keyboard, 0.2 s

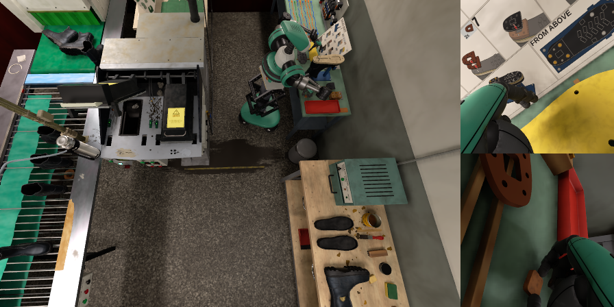R 824 1668 1096, -17 90 -40, 92 0 -39, 13, tips 17 27 106, 17 66 108, 6 44 71, -10 40 63, -21 39 57. L 969 1622 1665, 0 100 0, -100 0 -3, 96, tips 15 12 123, 23 -106 124, 6 -106 125, -10 -40 66, -21 -39 60. Base. Camera 2448, 1 96 27, 100 -1 0

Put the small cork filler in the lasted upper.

R> r1 x13 middle 0 0 -1 ring 0 0 -1 little 0 1 -1
